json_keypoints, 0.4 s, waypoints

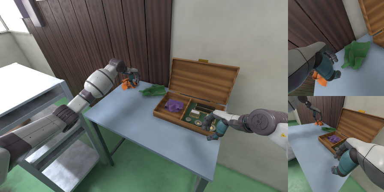R 709 -222 1013, -19 33 -93, 87 49 0, 34, tips 21 31 153, 30 85 154, 6 85 154. L 976 380 972, 9 -1 -100, -100 1 -9, 37, tips 21 -30 153, 30 -87 155, 6 -87 154. Base. Camera 239 -205 1554, 65 45 -61, 52 -85 -8
{"right": {"points": [731.4, -262.1, 1123.8, 685.7, -235.7, 1012.8, 732.8, -209.1, 1012.8], "thumb": [21.4, 30.7, 153.0], "index": [29.6, 85.1, 154.2], "middle": [6.0, 85.1, 154.2]}, "left": {"points": [964.8, 381.9, 1091.2, 947.8, 380.6, 969.0, 1004.4, 380.3, 974.4], "thumb": [21.3, -29.6, 152.9], "index": [29.6, -87.0, 154.6], "middle": [5.9, -86.9, 154.2]}, "base": [0.0, 0.0, 0.000]}

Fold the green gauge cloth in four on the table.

{"right": {"points": [731.8, -262.3, 1123.6, 685.6, -236.0, 1012.6, 733.5, -209.0, 1012.6], "thumb": [21.4, 30.8, 153.0], "index": [29.6, 85.2, 154.2], "middle": [6.0, 85.1, 154.3]}, "left": {"points": [1006.4, 376.7, 1023.7, 989.3, 375.5, 901.5, 1046.4, 375.2, 907.0], "thumb": [21.4, -29.4, 152.9], "index": [29.6, -86.8, 154.6], "middle": [5.9, -87.1, 154.1]}, "base": [-0.1, -0.1, 0.000]}
